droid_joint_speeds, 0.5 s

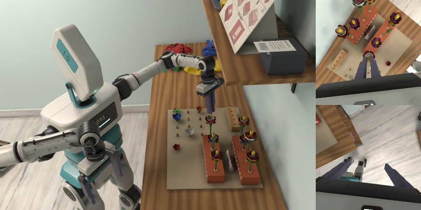R joints -31 137 57 105 132 -92 51, 384 -217 340, 0 0 -100, 0 -100 0, 128. L joints 119 71 -99 92 98 -100 10, 462 438 266, 14 -2 -99, -19 -98 0, 13. Torso joints 389. Base. Camera 945 -559 1164, -50 61 -61, 80 59 -8

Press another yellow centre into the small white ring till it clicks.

[0.00, 0.00, 0.00, 0.00, 0.00, 0.00, 0.00, 0.00, -0.02, 0.00, 0.00, 0.01, -0.01, 0.03, 0.01, 1.00, 0.000, 0.000, 0.000, 0.000]
